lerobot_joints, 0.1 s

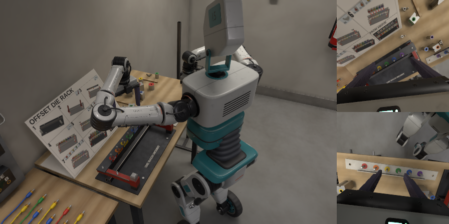R joints 98 32 -96 118 -84 85 -122, 364 -90 75, -1 0 -100, -45 89 1, 80. L joints 145 74 -123 122 -68 100 -127, 335 335 193, 0 0 -100, 11 -99 0, 128. Torso joints 312. Base. Camera -612 769 1004, 63 -46 -63, -60 -80 -1
{"right_j1.pos": 98.3, "right_j2.pos": 31.9, "right_j3.pos": -95.6, "right_j4.pos": 117.8, "right_j5.pos": -83.9, "right_j6.pos": 85.5, "right_j7.pos": -121.6, "right_grip.pos": 63, "left_j1.pos": 144.8, "left_j2.pos": 74.1, "left_j3.pos": -123.0, "left_j4.pos": 122.5, "left_j5.pos": -67.8, "left_j6.pos": 99.7, "left_j7.pos": -127.4, "left_grip.pos": 100, "t1.pos": 311.9, "forward.pos": 0.0, "left.pos": 0.0, "turn_left.pos": 0.0}

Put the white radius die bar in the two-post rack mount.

{"right_j1.pos": 97.5, "right_j2.pos": 31.9, "right_j3.pos": -96.4, "right_j4.pos": 118.2, "right_j5.pos": -85.7, "right_j6.pos": 84.7, "right_j7.pos": -121.0, "right_grip.pos": 63, "left_j1.pos": 144.8, "left_j2.pos": 74.1, "left_j3.pos": -123.0, "left_j4.pos": 122.5, "left_j5.pos": -67.8, "left_j6.pos": 99.7, "left_j7.pos": -127.4, "left_grip.pos": 100, "t1.pos": 311.9, "forward.pos": 0.0, "left.pos": 0.0, "turn_left.pos": 0.0}
